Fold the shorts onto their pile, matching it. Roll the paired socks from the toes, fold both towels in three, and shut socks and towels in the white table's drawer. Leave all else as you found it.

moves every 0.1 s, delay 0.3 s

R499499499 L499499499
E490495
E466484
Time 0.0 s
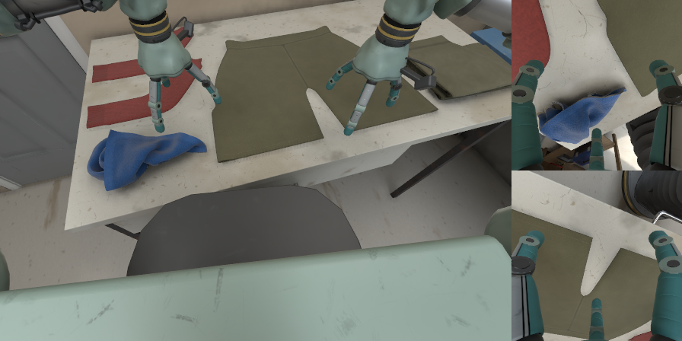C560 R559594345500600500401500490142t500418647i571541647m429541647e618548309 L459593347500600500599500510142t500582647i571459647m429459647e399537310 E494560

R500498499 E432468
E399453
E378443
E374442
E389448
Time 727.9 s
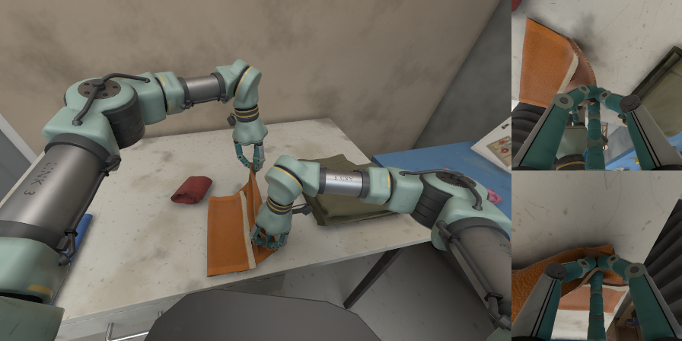C542 R509640331485599495479492403004t500490647i510504647m492504641e585578313 L501608375511599491539504592000t500504647i508499648m493491648e442545332 E506542

R501496498m513494492
R501492497501501499500m513494492 L500500499
R502486495501501497500 L500501499
R501482494501502496500m513494491 L500502498
R501479493501502496500m513493491 L500503498501500500500
R501477493501502496500 L500504498
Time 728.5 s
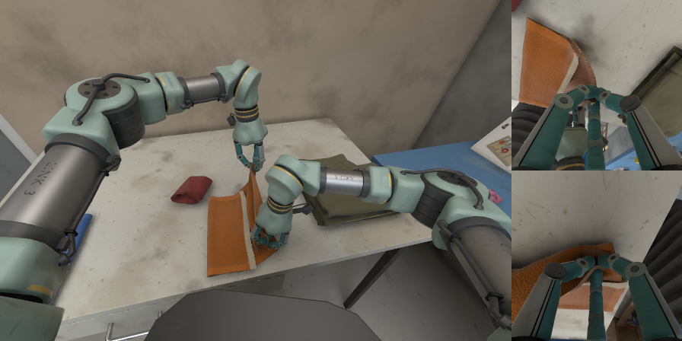C542 R510639330486599496478493403005t500488647i512504648m494503641e585577313 L501609375511599491539504592000t500504647i508499648m493491648e442545332 E506542

R502477493501502496500 L500505498
R502478493501502495500 L500505498501500499500
R501480492501502495500 L500506498
R500481491501502495500 L499507499
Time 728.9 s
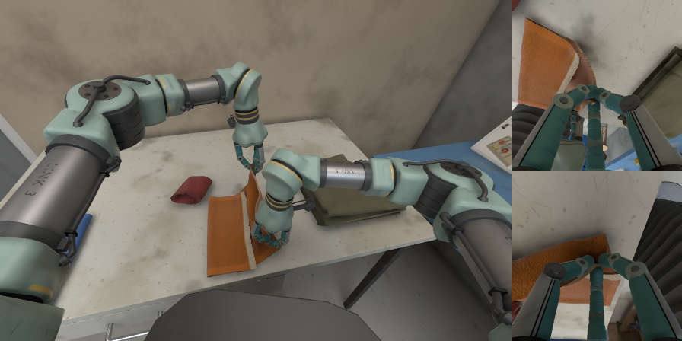C542 R510632329490600497476495403004t500487648i513504648m497502640e584571315 L501610375511599492539503592000t500504647i508499648m493491648e442546332 E506542

R498482491502502495500 L499508498501499499500
R497482490502502495500 L499509498502499499500
R495482490502502495500 L499511498502500498500
R495482490502502495500 L498511498502500498500
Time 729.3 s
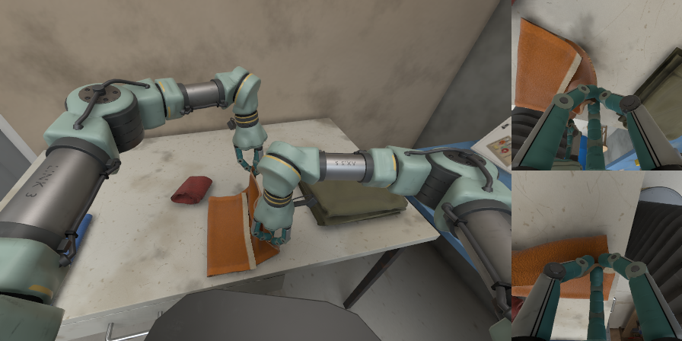C542 R510627327495600498474497404004t500487648i513504648m497502640e583567316 L501612375512599493539502592000t500504647i508499648m493491648e441547332 E506542

R494483490501502495500 L498511498502500498500
R494485491501502495500 L498510498502500498500
R495488492501502496500 L499509498
R496491493501501497500 L499507499502500499500
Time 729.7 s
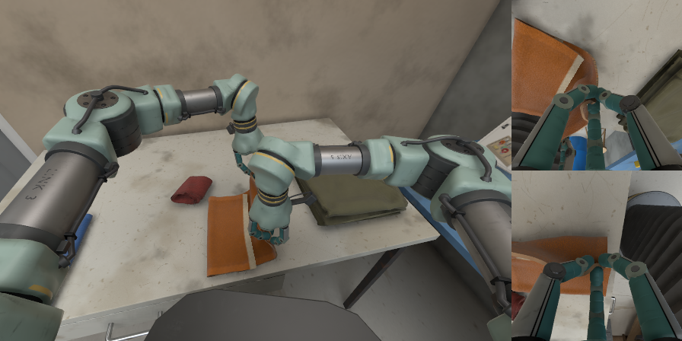C542 R509622324501600501471501404004t500487648i513504648m497502639e578561317 L501616375514599495539499592000t500504647i508499648m493491648e439550332 E506542

hold
R499496497
hold
hold
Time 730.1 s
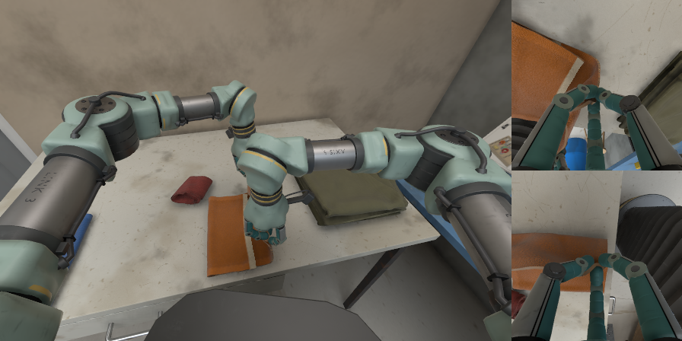C542 R508619322505600502470503405004t500487648i513504648m497502639e575558318 L500619375515599496539497592000t500504647i508499648m493491648e437552332 E506542

hold
hold
hold
hold
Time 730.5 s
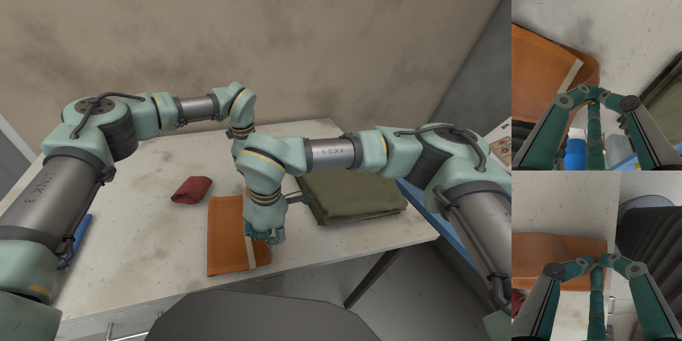C542 R508618322505600502470503405004t500487648i513504648m497502639e574557318 L500619375515599497539497592000t500504647i508499648m493491648e437552332 E506542

hold
hold
hold
hold
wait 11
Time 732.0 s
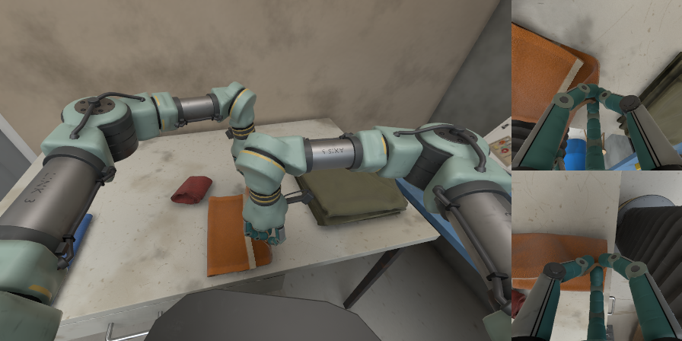C542 R508618322505600502470503405004t500487648i513504648m497502639e574558318 L500619375515599497539497592000t500504647i509500648m495491648e437552332 E506542

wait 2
Lm530525469
Lt500477482m524525472
Lt500483486i470503477m515526478
Lt500485488i473501480m509524483
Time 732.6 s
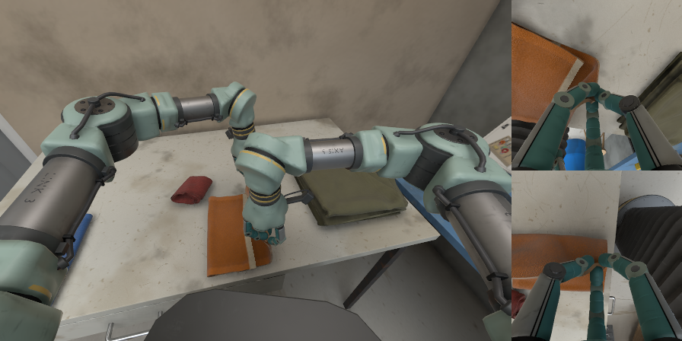C542 R508618322505600502470503405004t500487648i513504648m497502639e574558318 L500619375515599497539497592004t500495643i504511642m508489642e437552332 E506542

Lt500485488i472501479m510525483
Lt500487489i469502476
hold
hold
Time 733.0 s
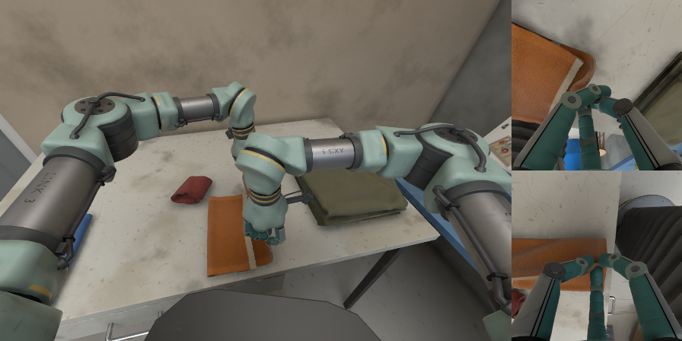C542 R508618322505600502470503405004t500487648i513504648m497502639e574558318 L500619375515599497539497592015t500489640i503514642m517489636e437552332 E506542

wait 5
L500499498
R498499498500500499500 L497499498500500499500
R494500497501501498500 L494500497
R490501495501501497500 L490501496501500498500t500487489
R486502494502501496500 L487502495501500497500
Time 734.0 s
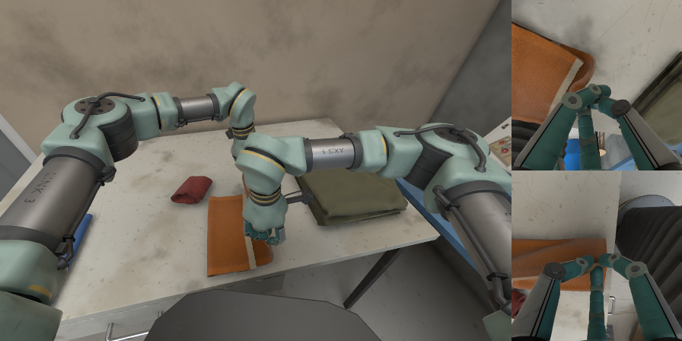C542 R507618322505600502470503405004t500487648i513504648m497502639e574557318 L500619375516599497539497592015t500489640i502514642m518489636e436552332 E506542

R484503493502501495500 L484503495501500496500
R482504493502501495500 L483503495502500495500
R481505493502502494500 L482504495502499495500
R480505493502502494500 L482505495502499495500
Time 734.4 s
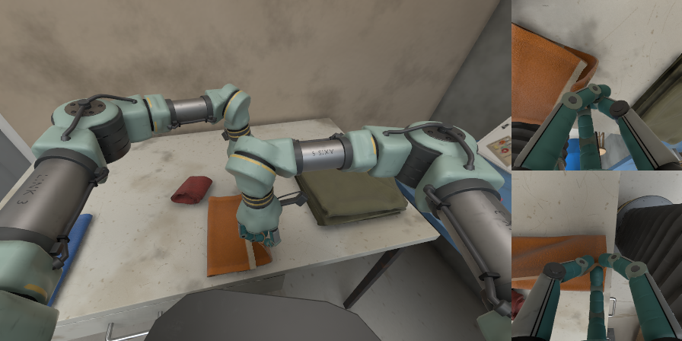C542 R504619321509600503469506405004t500487648i513504648m497501639e568557319 L497620374518598497538495592016t500488640i503514642m518489636e431553331 E506542

R480505493502502494500 L482505495501500496500
R481506493502501495500 L483506495501500496500
R482507494503501495500 L484507495501500496500
R482509494503501495500 L484508495502500496500
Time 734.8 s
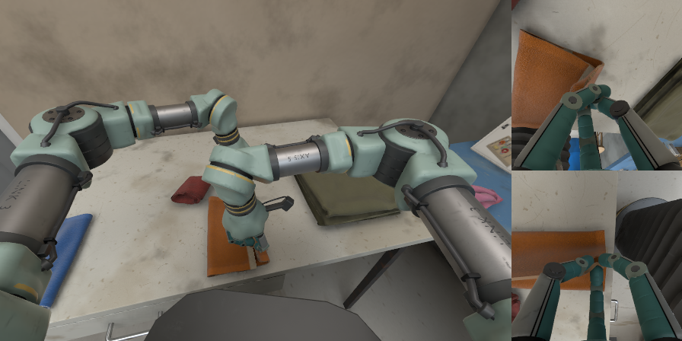C542 R498621319515599504468509406003t500487648i513504648m498501639e559556320 L491622373523597500537491592016t500488640i503514642m518489636e423556329 E506542

R482511494503502495500 L484510495502500495500
R481512494502502495500 L483512495502500495500
R481514494502502495500 L483513495502500495500
R481516494502502495500 L483514495502500496500
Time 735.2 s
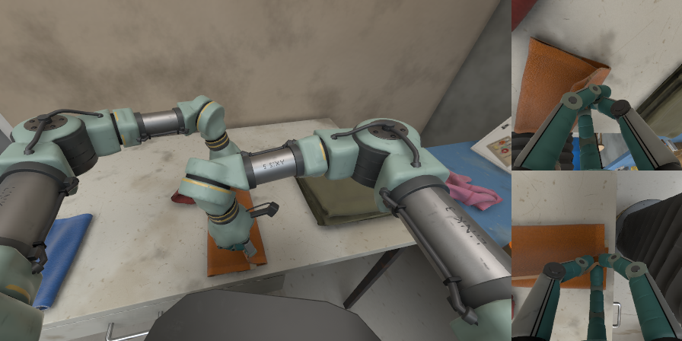C542 R492624318521598507467514407003t500486648i513504648m498501639e549557320 L486625372528596501537488592015t500488640i502514641m518489636e416558327 E506542

R481517494503502495500 L483515495502500496500
R482517495503502495500 L485514495502500496500
R484515495503501496500 L486514495502500496500
R486513495502501496500 L487512496
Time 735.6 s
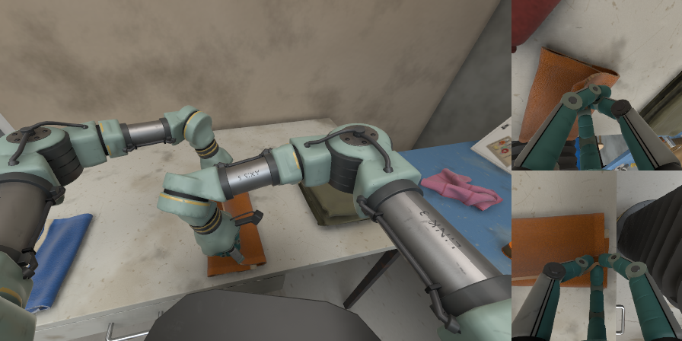C542 R487629316527596508466517408003t500486648i513504648m498501639e539559319 L481629371532595503536485592015t500488640i502514641m518489636e409563324 E506542

R489511496502501497500 L490510496501500497500
R492509497 L492508497
R495506498
hold
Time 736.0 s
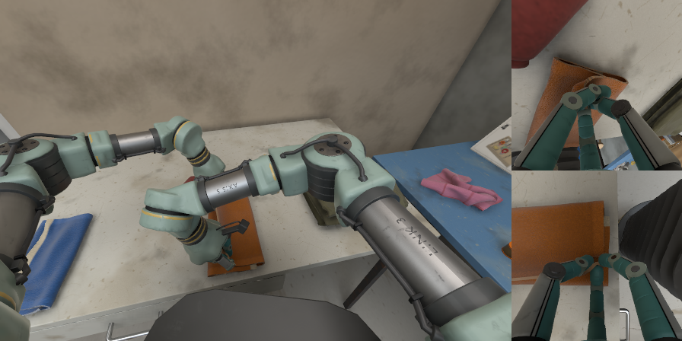C542 R482634315531594510466521409003t500486648i513504648m498501639e531561317 L477634370536593504536482592015t500488640i502514641m518489636e404566321 E506542

hold
R501499499500500500500
hold
hold
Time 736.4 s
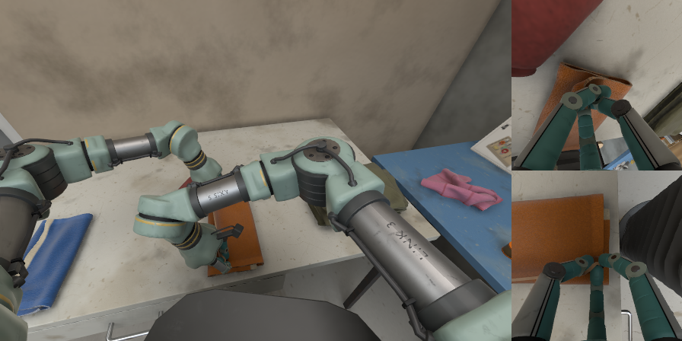C542 R480636315532594511465522409003t500486648i513504648m498501639e529563317 L476635370537593504535481592015t500488640i502514641m518489636e403567320 E506542

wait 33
R500499498 L498499498
R499499498 L495499498
R498499497 L492499497
R497499497 L489498496
R497500497 L488498496
R497500497 L488498496
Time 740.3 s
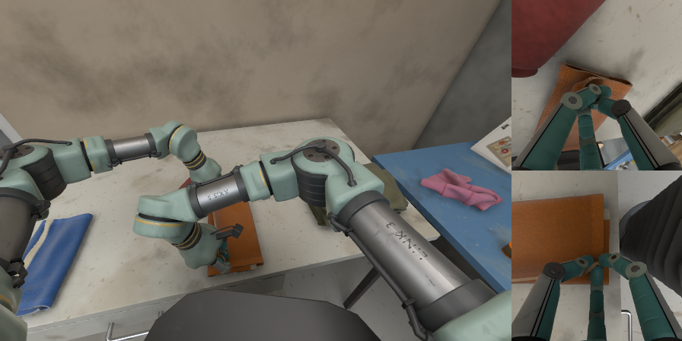C542 R480636315532594510465522409003t500486648i513504648m498501639e529563316 L475635369537593504535482592015t500488640i502514641m518489636e402567320 E506542

R497500497 L489498497
L492499497
L495499498
R500499498
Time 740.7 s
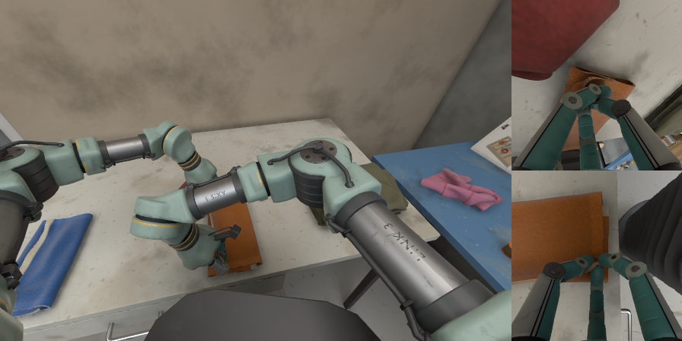C542 R479636314532594510465522409003t500486648i513504648m498501639e528563316 L471635369537593504535481592015t500488640i502514641m518489636e399567318 E506542

hold
L500498499
hold
hold
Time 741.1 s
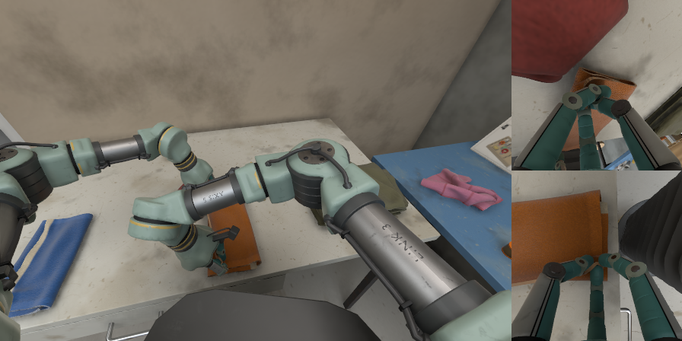C542 R478636314532594510465522409003t500486648i513504648m498501639e527563316 L469636368537593504535482592015t500488640i502514641m518489636e398567317 E506542

hold
hold
L501498499
hold
hold
hold
L501498499
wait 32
L503498499
L506498500
R502498498 L509498501
L511498502
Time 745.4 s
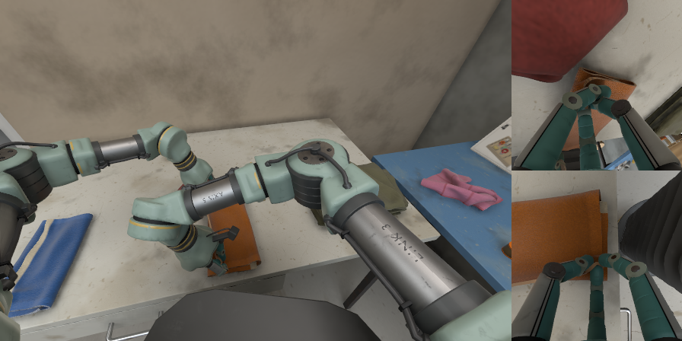C542 R478636314532594510465522409003t500486648i513504648m498501639e527563316 L469635368537593504535482592015t500488640i502514641m518489636e398567317 E506542

R503498498 L512499502
L513499501
R503499498 L511499501
L509498500
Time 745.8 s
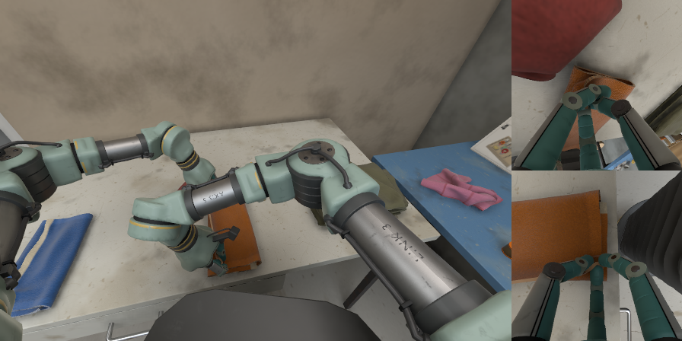C542 R479636314532594510465522409003t500486648i513504648m498501639e527563316 L472635369537593504535482592015t500488640i502514641m518489636e399567318 E506542

L506498500
hold
hold
hold
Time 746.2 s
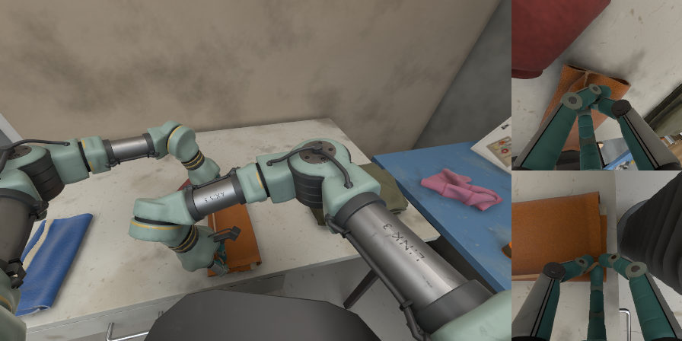C542 R479636314532594510465522409003t500486648i513504648m498501639e528563316 L475635370537593504535482592015t500488640i502514641m518489636e402567320 E506542

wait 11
Lt500487488i471504477m509524485
Lt500494493i477501483m504521490
L500498499500500501500t500513503i495491497m487511502
L500498499500500502500t500529506i513480504m469500509
L500497499t500530508i518475505m464497511
L500497498500500502500t500525507i515476504m464492512
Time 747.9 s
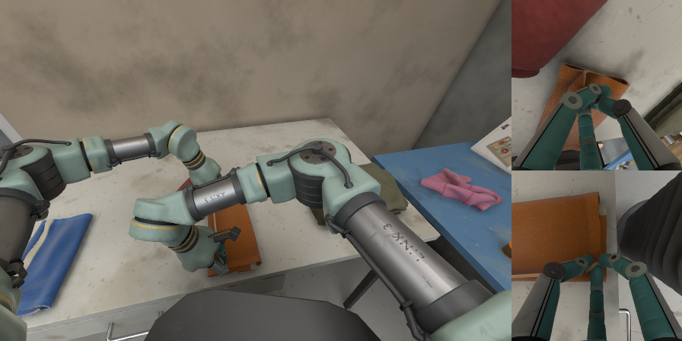C542 R479636314532594510465522409003t500486648i513504648m498501639e528563316 L475635370537593504535482592015t500489639i504515642m518490636e402567320 E506542

L500497498500500502500t500513502i506487502m480496505
L500498498500500503500m493499501
L500498498
L499498498500500503500i499500500
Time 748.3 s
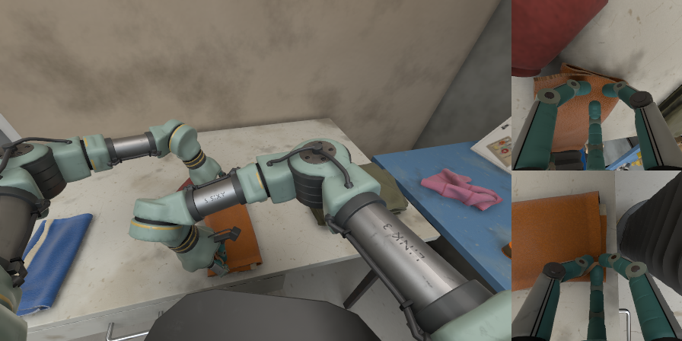C542 R479636314532594510465522409003t500486648i513504648m498501639e528563316 L475635370535594504536482592028t500520648i521490646m482488646e403567320 E506542

hold
L500497498500500502500
L500497499500500502500
hold
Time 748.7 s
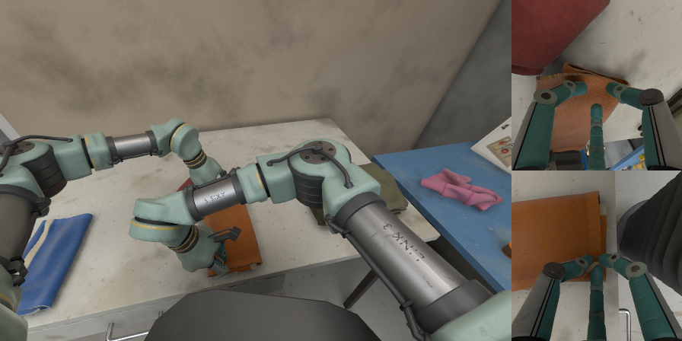C542 R479636314532594510465522409003t500486648i513504648m498501639e528563316 L474635369533594504536483592031t500523647i520488647m480488646e403566321 E506542

hold
hold
L500494498499499502500
L500490497499498505500
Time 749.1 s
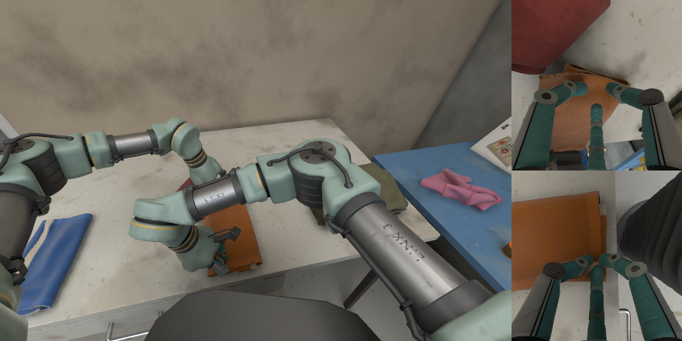C542 R479636314532594510465522409003t500486648i513504648m498501639e528563316 L474634370531595504536484592031t500523647i520488647m480488646e404565321 E506542

L499486496498497508500
L497486495498497510500
L494489493497496513500
L490493491497495515500
L486497487496494518500
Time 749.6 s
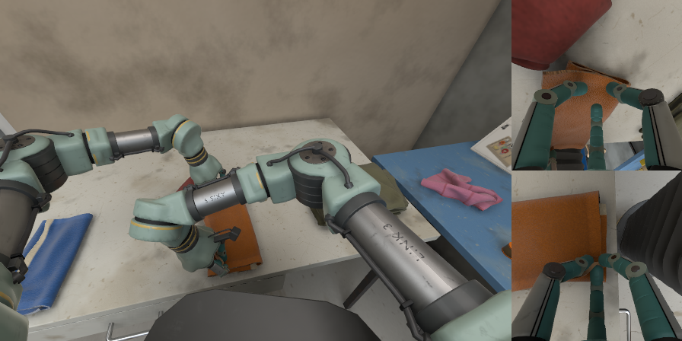C542 R479636314532594510465522409003t500486648i513504648m498501639e528563316 L474633369528596504536486592031t500523647i520488647m480488646e405563322 E506542

L484499485496494519500
L484500484497495519500
L486500485497496516500
L490499490498497511500
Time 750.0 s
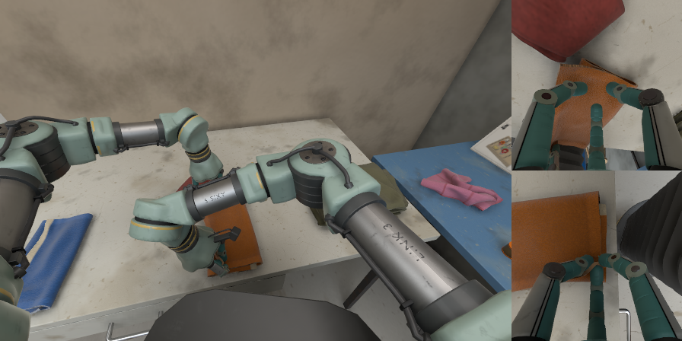C542 R479636314532594510465522409003t500486648i513504648m498501639e528563316 L470630367513599502532494594031t500523647i520488647m480488646e408557324 E506542

L494499494499498506500
hold
hold
hold
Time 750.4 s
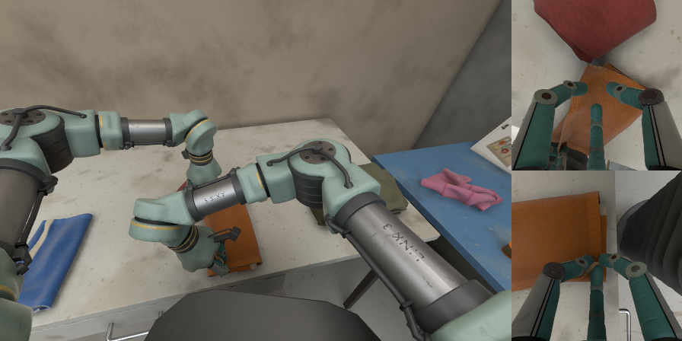C542 R479636314532594510465522409003t500486648i513504648m498501639e527563316 L465631363495600498528503596031t500523647i520488647m480488646e412553325 E506542

hold
Lt500488500i510494500m507504501
Li511494501
Lt500489500i512493501m507504501
Li512493500m508505499
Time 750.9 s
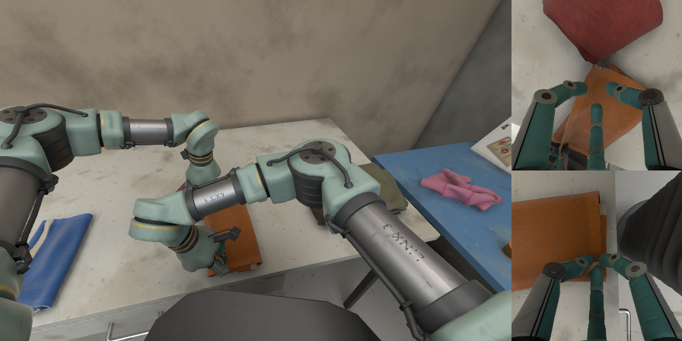C542 R479636314532594510465522409003t500486648i513504648m498501639e528563316 L464631362493600498527503596031t500523647i520488647m480488646e412553325 E506542

Li512493500
Li512493499
Li509495499m501501500
hold
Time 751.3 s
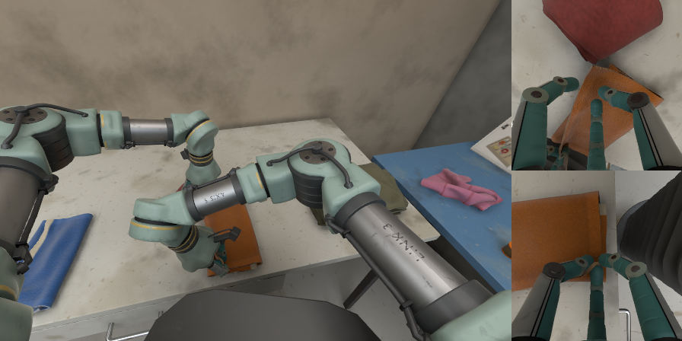C542 R479636314532594510465522409003t500486648i513504648m498501639e528563316 L464631362493600498527503596026t500510647i535480648m489493647e412553325 E506542

hold
hold
L501501499
L501504499
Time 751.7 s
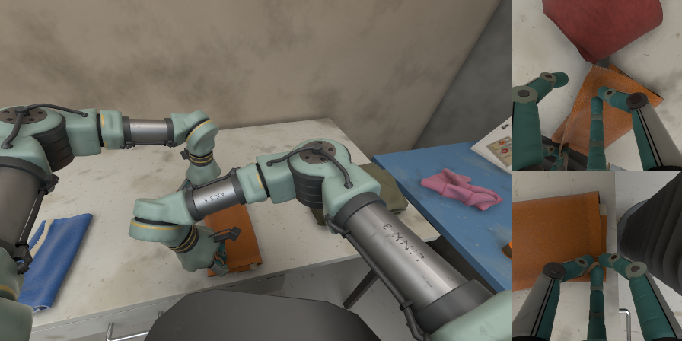C542 R479636314532594510465522409003t500486648i513504648m498501639e528563316 L464631362493600498527503596032t500510647i545474647m491495647e412553325 E506542

L500508499
L500511500
L499512500
L499513500
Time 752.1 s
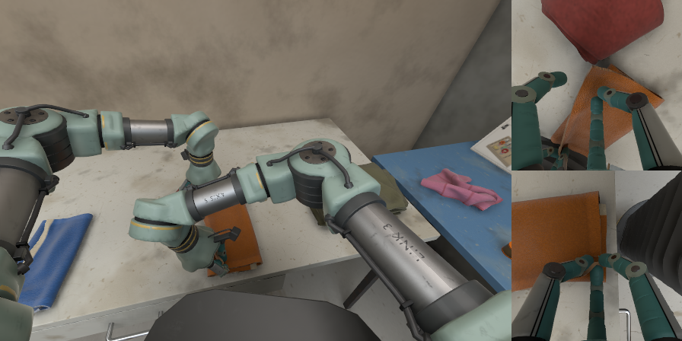C542 R479636314532594510465522409003t500486648i513504648m498501639e528563316 L464632362493600498527504596033t500510647i545474647m491495647e412553325 E506542

L499511500
L500508500
L500505500
L501502499
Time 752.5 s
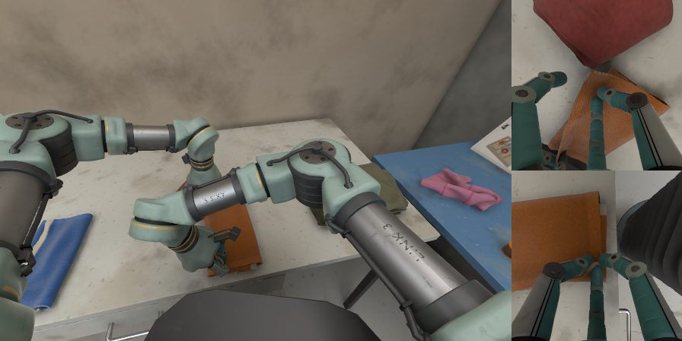C542 R479636314532594510465522409003t500486648i513504648m498501639e528563316 L464636363493600498527504596033t500510647i545474647m491495647e412556326 E506542

hold
hold
hold
L501500499
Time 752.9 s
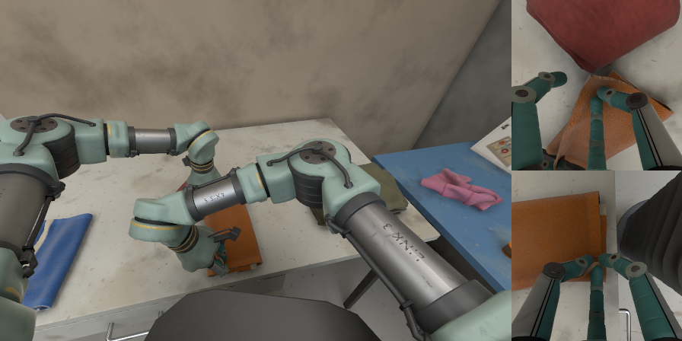C542 R479636314532594510465522409003t500486648i513504648m498501639e528563316 L464638363493600498527503596033t500510647i545474647m491495647e412557326 E506542

L500502499
hold
hold
hold
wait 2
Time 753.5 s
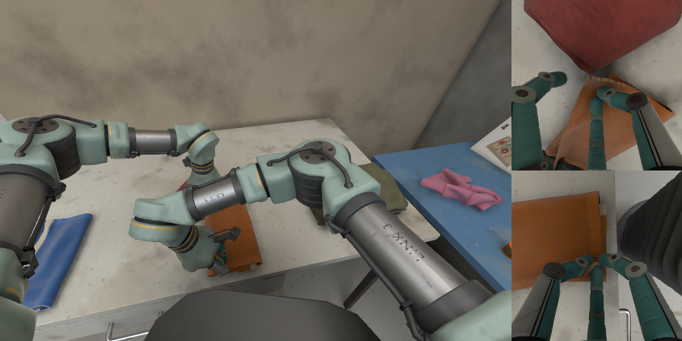C542 R479636314532594510465522409003t500486648i513504648m498501639e528563316 L464639363493600498527503596032t500509647i545474647m491495647e412558326 E506542

hold
L501499498
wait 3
Li492505500
Li489506502
Li489506502
L501499499i486508499
Li485509497
